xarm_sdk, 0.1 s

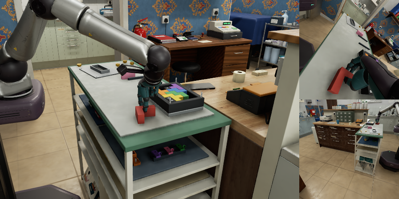R 505 -240 905, -1 1 -100, 15 99 1, 16, tips 15 33 123, 24 64 125, 4 64 124, -10 40 59, -21 40 53. Base. Camera 236 -1030 1294, 32 86 -40, 94 -34 2
arm.set_servo_cartesian([505.0, -239.7, 905.0, 179.7, -0.3, 171.6])
arm.set_gripper_position(145)
arm.move_thumb(15.2, 32.5, 123.3)
arm.move_index(23.5, 64.0, 124.6)
arm.move_middle(3.9, 63.8, 124.0)
arm.move_ring(-9.6, 39.9, 58.6)
arm.move_little(-21.2, 39.9, 52.8)
base.move(0.0, 0.0, 0.0)

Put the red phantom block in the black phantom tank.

arm.set_servo_cartesian([505.5, -239.8, 939.2, 179.7, -0.3, 171.6])
arm.set_gripper_position(16)
arm.move_thumb(20.3, 72.0, 101.9)
arm.move_index(20.5, 41.8, 115.6)
arm.move_middle(4.8, 43.8, 114.2)
arm.move_ring(-9.7, 40.9, 57.2)
arm.move_little(-20.8, 39.9, 52.1)
base.move(0.0, 0.1, 0.0)
